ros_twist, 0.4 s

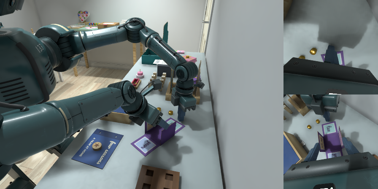R 477 125 86, 31 57 -76, 87 -49 0, 74. L 549 257 12, 0 1 -100, 58 -82 -1, 0. Base. Camera 589 -341 470, -29 81 -51, 95 32 -2

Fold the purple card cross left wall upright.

right_twist: {linear: {x: -0.001, y: 0.000, z: -0.007}, angular: {x: 0.00, y: 0.00, z: -0.01}}
right_gripper: {position: 0.078}
left_twist: {linear: {x: -0.011, y: -0.020, z: 0.004}, angular: {x: 0.00, y: 0.00, z: 0.00}}
left_gripper: {position: 0.000}
cmd_vel: {linear: {x: 0.000, y: 0.000}, angular: {z: 0.000}}
